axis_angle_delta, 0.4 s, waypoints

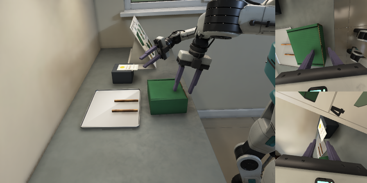R 672 -277 102, 61 71 -35, -29 -21 -94, 44. L 443 -47 76, 25 8 -97, -93 -27 -26, 60. Base. Camera 433 732 523, 23 -83 -51, -97 -24 -5

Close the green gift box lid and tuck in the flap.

right position: 1.0 -1.3 -0.3; rotation: 0.37 0.54 -0.75 12.6
left position: 0.0 0.0 -0.1; rotation: -0.27 0.95 -0.18 0.3; gripper: 6.0
base: 0.0 0.0 0.0
